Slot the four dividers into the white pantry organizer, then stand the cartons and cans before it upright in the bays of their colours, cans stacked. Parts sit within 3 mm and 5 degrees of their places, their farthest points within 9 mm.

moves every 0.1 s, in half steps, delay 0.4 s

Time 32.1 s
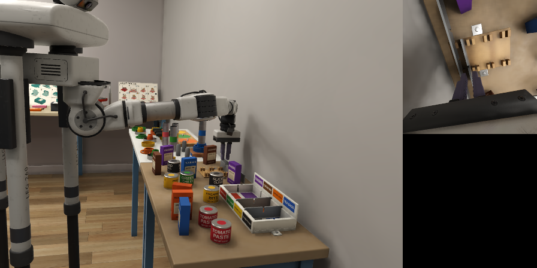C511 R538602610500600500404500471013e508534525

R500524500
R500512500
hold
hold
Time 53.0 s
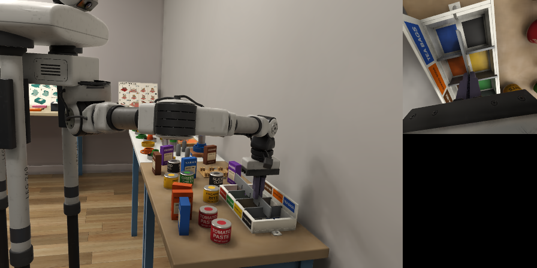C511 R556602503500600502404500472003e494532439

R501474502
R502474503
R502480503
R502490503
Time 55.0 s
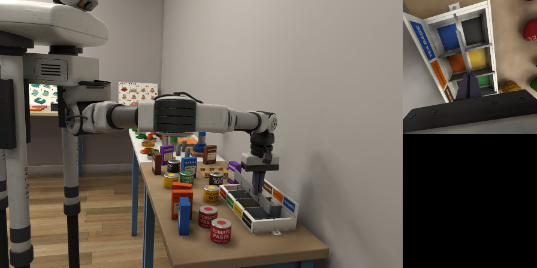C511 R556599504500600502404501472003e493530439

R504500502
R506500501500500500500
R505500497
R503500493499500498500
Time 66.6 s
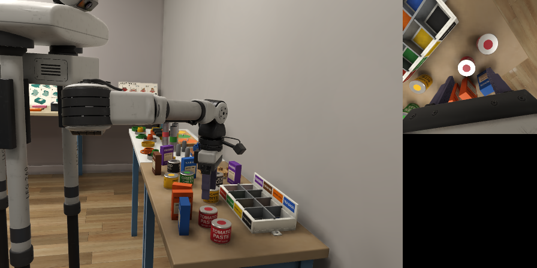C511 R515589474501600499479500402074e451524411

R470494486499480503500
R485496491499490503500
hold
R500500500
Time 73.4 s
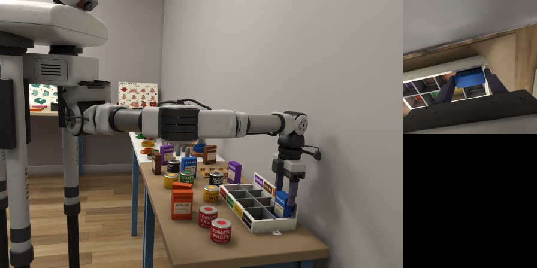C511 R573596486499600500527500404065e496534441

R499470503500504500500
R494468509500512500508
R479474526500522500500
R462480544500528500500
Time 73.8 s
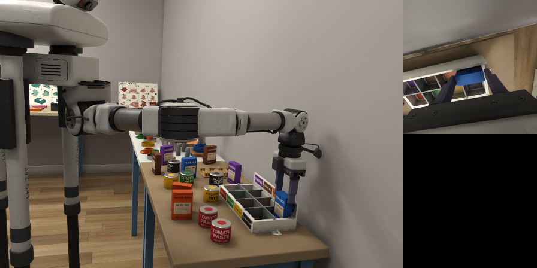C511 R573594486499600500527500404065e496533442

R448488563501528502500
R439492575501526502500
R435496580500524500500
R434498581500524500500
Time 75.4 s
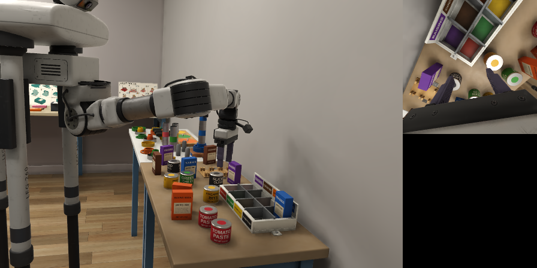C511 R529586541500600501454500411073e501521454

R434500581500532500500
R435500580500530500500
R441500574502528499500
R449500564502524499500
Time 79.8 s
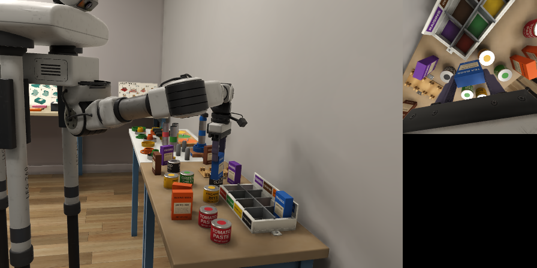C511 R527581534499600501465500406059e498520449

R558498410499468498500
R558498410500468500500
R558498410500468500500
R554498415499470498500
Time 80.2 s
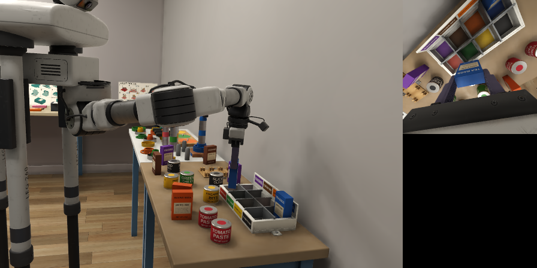C511 R539580515499600501489501401059e492524438

R546498425499474498500
R536498445500480500500
R523500466500488500500
R510500486499494498500
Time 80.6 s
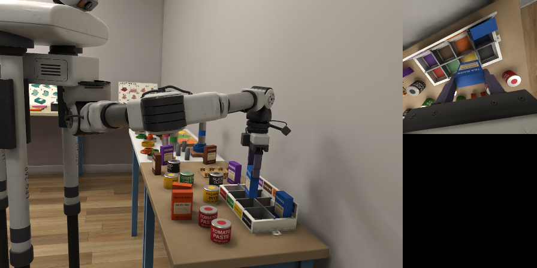C511 R552580495499600501512501401059e487527433

hold
hold
hold
hold
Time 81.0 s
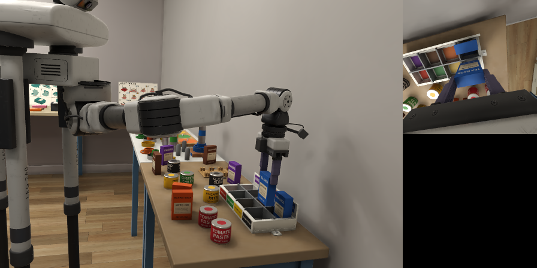C511 R559580482499600501527501404059e486529431

R512502504
R524504508
R532508513
R534512511
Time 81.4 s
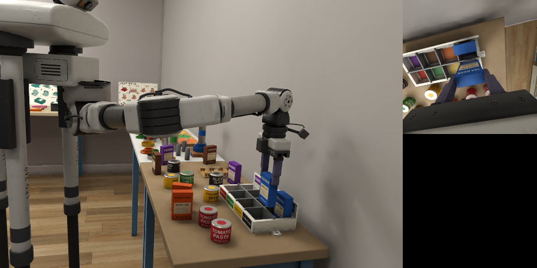C511 R560580482500600500528501404059e486529431

R522516507500500500500
R508520502
R502522499
R500524500
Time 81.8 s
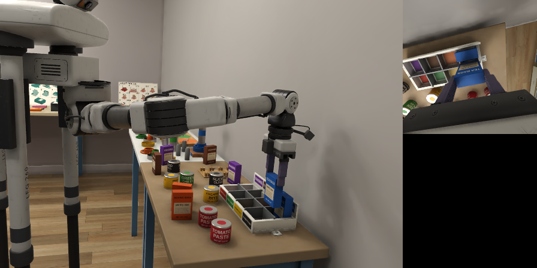C511 R565581484499600501528501404059e489529434

R498530501
R499538498
R499540498
R499536498
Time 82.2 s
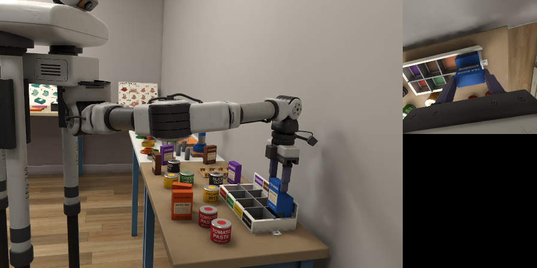C511 R567586484499600500528501404059e491531436

R498522501
R500510500
R500504500
hold
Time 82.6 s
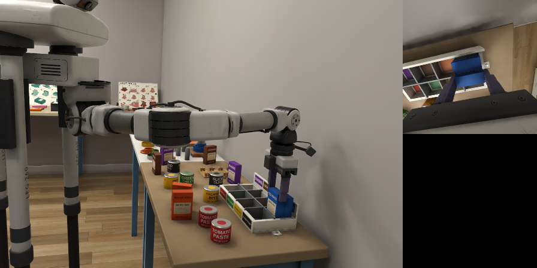C511 R567594484499600500528501404059e491535436

hold
R500502500501500502507
hold
R500502500500500500500
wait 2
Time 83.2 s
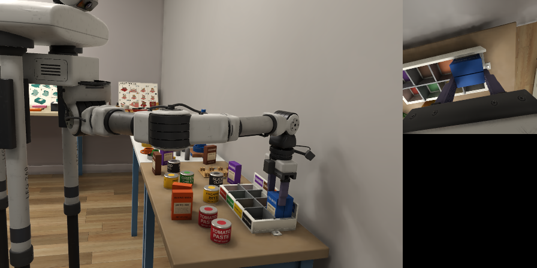C511 R567596484500600500528500404059e491537435

hold
hold
hold
R500496500
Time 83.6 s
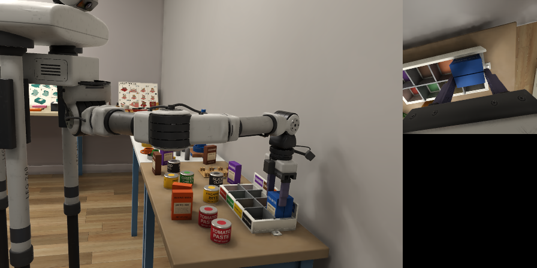C511 R567596484499600500528500404066e491537436

R500492500
R500482500
R500474500
R500472500500506500500
R498474501500514500508
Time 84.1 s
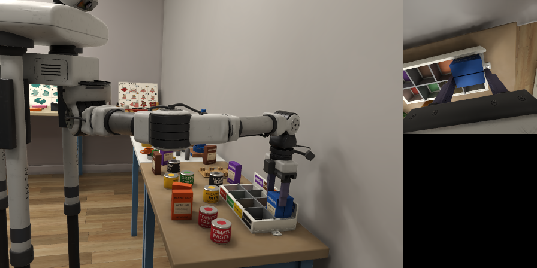C511 R567595484499600501528501404066e491537436

R494482502500524500500
R488488503500532500500
R482490505500536500500
R474492507500538500500
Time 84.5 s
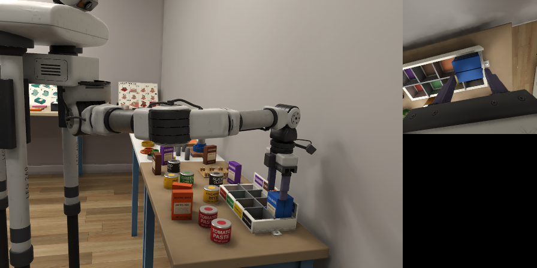C511 R567590484499600501523501403066e491534436

R465494508501538502500
R457494511501538502500
R449494514500538500500
R442496514498538501500
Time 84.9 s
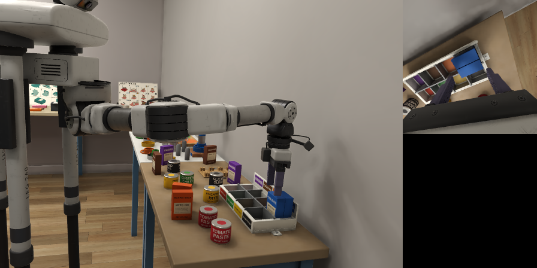C511 R564588485500600501501501400074e490532435

R434498516500538500500
R431498519501538502500
R434498516501536502500
R442500514500536500500
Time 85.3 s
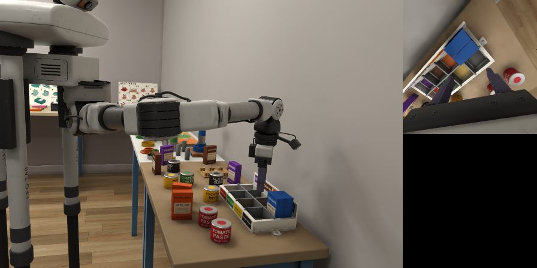C511 R554586488500600501473501404074e486530430

R448500515500536500500
R451500513501538502500
R451500513501538502500
R451502513501538502500
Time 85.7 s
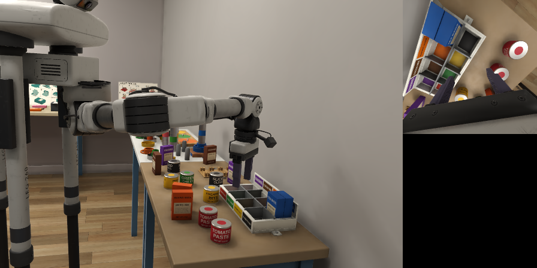C511 R540586491500600501448501415074e479527426

R449500514500538500500
R451500513498538501500
R451500513498538501500
R451500513501538502500
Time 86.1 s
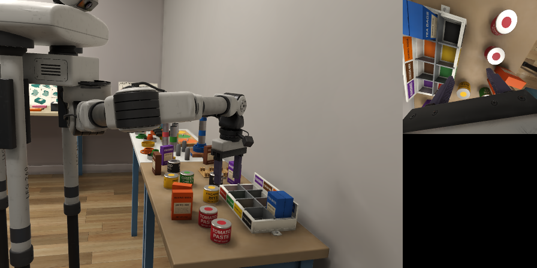C511 R529586494500600501426501433074e475525423

R451500513501538502500
R451500513500538500500
R451500513500538500500
R451500513500540500500
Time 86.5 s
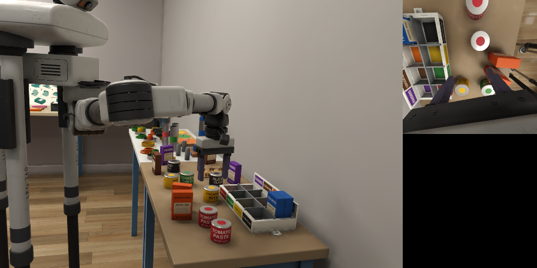C511 R518586497500600500410500456074e471522421

R450500511500540500500e483474499
R451500513500536500500e486474500
R459500510501530502500
R469502508501524502500
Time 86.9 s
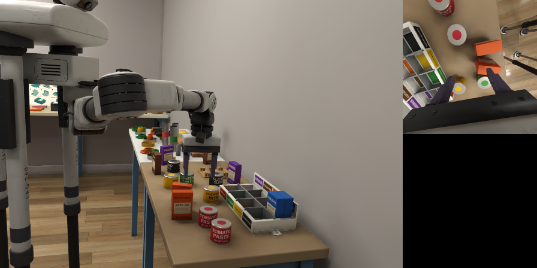C511 R508586500500600501401500484074e468518420

R482502505500514500500
hold
hold
hold
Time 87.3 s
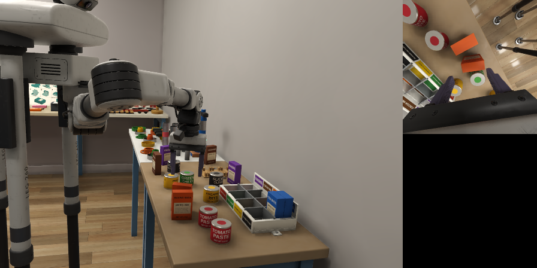C511 R498586503500600501400500509074e465513420

hold
R499508491
R496516483
R496526486498502501500
R500534493
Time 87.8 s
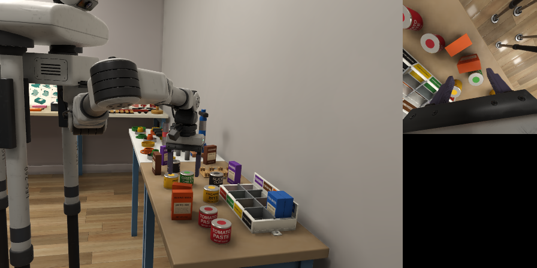C511 R497586503500600501401500513074e464512420

R502540499500500500500
R500538500500500500484
R499526498500500500500
R500514500
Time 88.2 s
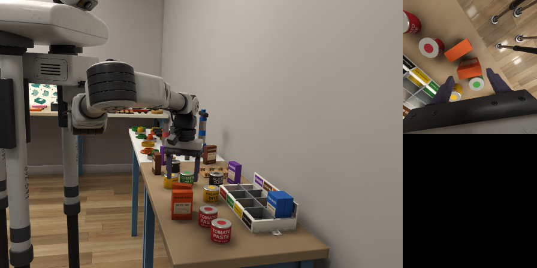C511 R496590501500600500401500514074e463514419

hold
hold
hold
R500490500
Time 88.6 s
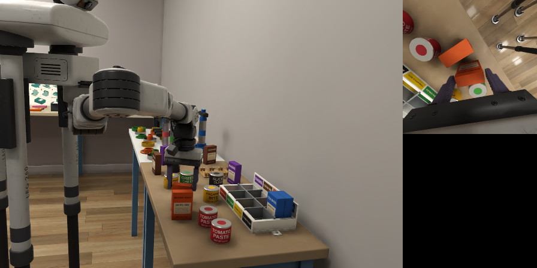C511 R496597500500600500401500514061e465517419

R500478500500498500500
R500476500500490500500
R503484501500480500500
R507488500500472500500
R512488500500466500500
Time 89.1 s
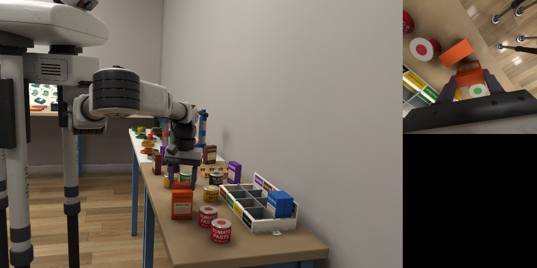C511 R496596500500600500401500514059e465517419

R516488499500464500500
R520490501500462500500
R524490501500462500500
R532488501501462502500
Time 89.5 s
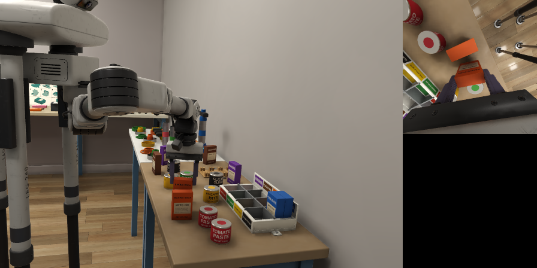C511 R497592500500600500400500494059e464516419

R538488499501464502500
R540488500500464500500
R546488501499462498500
R550488501500462500500
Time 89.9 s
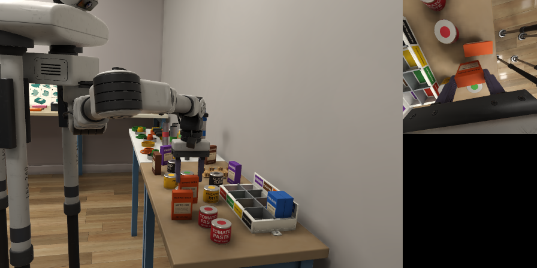C511 R502590501500600500405500469059e465518419

R558488501500462500500
R559488500502464499500
R555490500500464500500
R549490499500464500500
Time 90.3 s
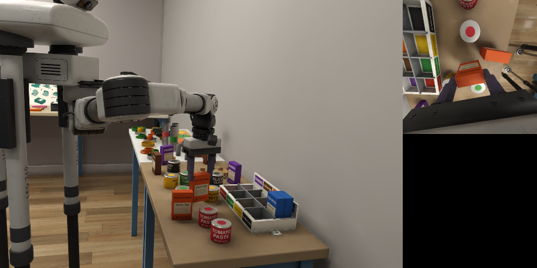C511 R511587500499600500417499444059e469520421

R545492499499464498500
R542492502501464497500
R540492503500462500500
R540492500500462500500
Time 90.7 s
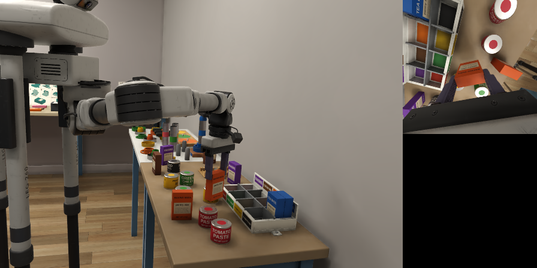C511 R523585500499600500435499424059e475522424

R540492500500464500500
R540492500500464500500
R540492500500462500500
R540494500500462500500
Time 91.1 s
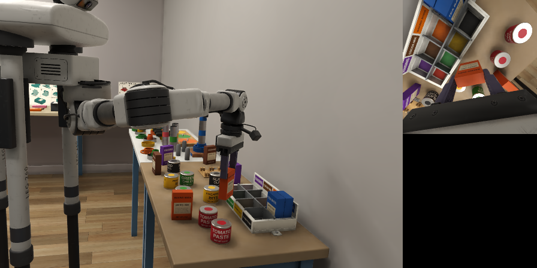C511 R532583500499600500459500409059e480524427

R540492500502462499500
R540492500502462499500
R540492500499464498500
R539494501499464498500
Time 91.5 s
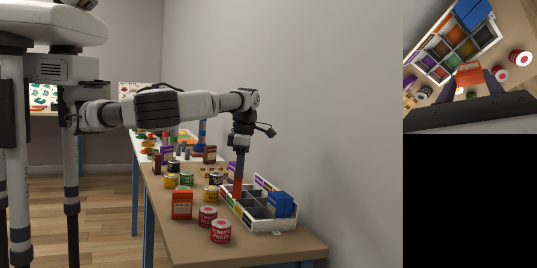C511 R541582500499600500486500401059e484525430

R533494500500468500500
R526494500500476500500
R514496500500488500500
hold
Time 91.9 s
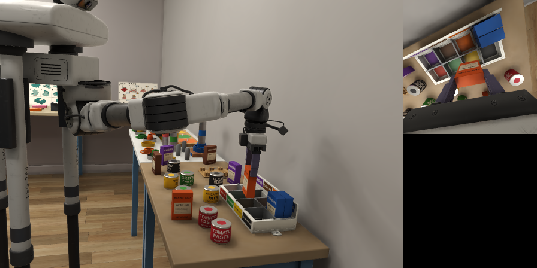C511 R550580500499600500513500401059e488527434

hold
hold
hold
R512500504499500498500
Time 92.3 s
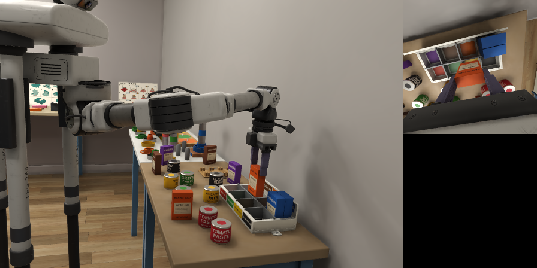C511 R554580500499600500528501404059e491527437

R527502509496500498500
R543504515493500497500
R551506517493500497500
R546508516494500499500
R535510510496500498500
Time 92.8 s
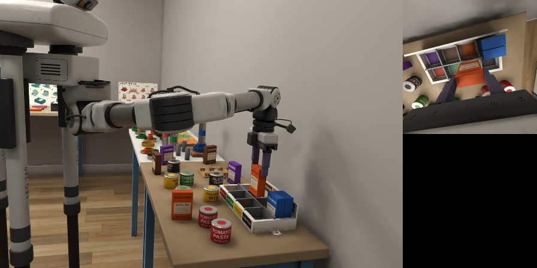C511 R556580500499600500528500404059e492527438

R520514506
R507518503
R500520500
R499520498
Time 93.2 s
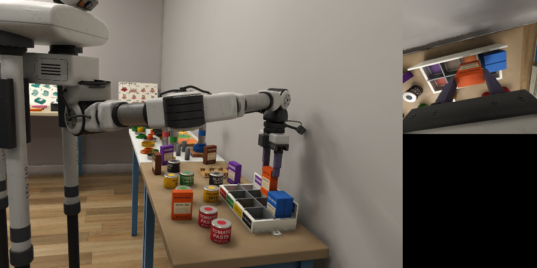C511 R566581504500600495528495404059e498527446

R500528500
R503536501
R504540499503500501500
R505536497506500501500
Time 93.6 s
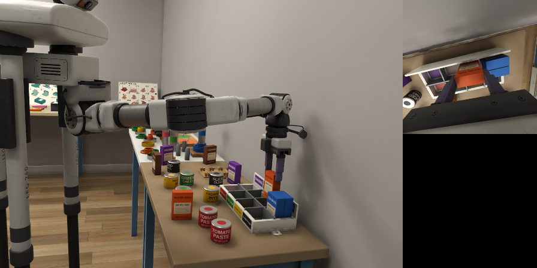C511 R568585504501600495528494404059e499529448

R504524495506500501500
R502512496506500501500
R499506498
hold
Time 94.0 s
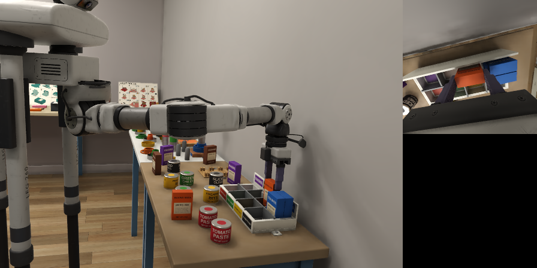C511 R568593504501600496528496404059e500532448

hold
hold
R500500500500500500503
hold
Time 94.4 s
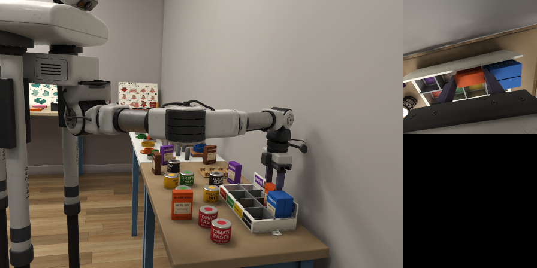C511 R568595503500600499528499404059e499535446

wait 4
R501498502
R501492502
R500482500
R499472498
R499466498500504500500
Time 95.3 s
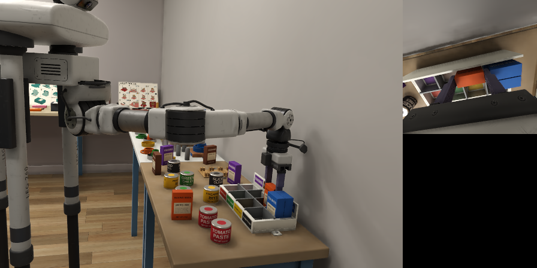C511 R568595503500600499528499404062e499535446

R500464500501508502512
R494472499501518502500
R487482499500528500500
R477490494500536500500
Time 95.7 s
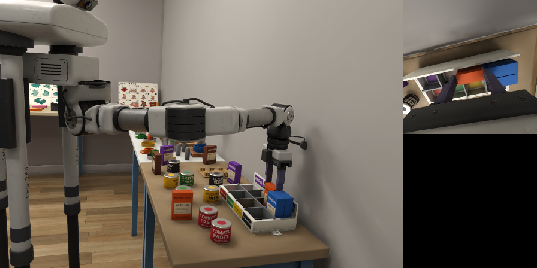C511 R568592503500600499528499404062e499534446

R467492493500538500500
R455494489500538500500
R442494488500538500500
R430498484500540500500
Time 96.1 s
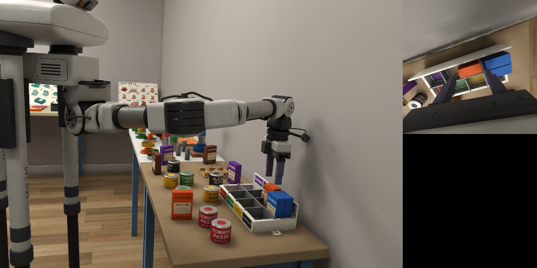C511 R567586503500600500515500401073e498530446

R423500484501538502500
R423500484501536502500
R425500484501536502500
R431502485500536500500
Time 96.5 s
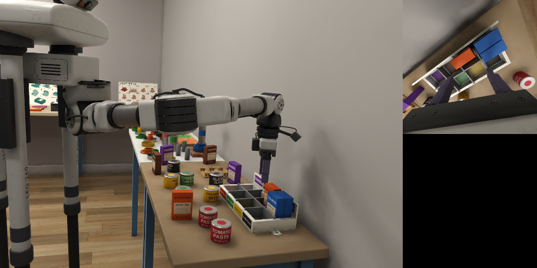C511 R558584501500600499486500401074e493528439

R436504487500538500500
R439504487501538502500
R439502487501538502500
R440502484499540503500
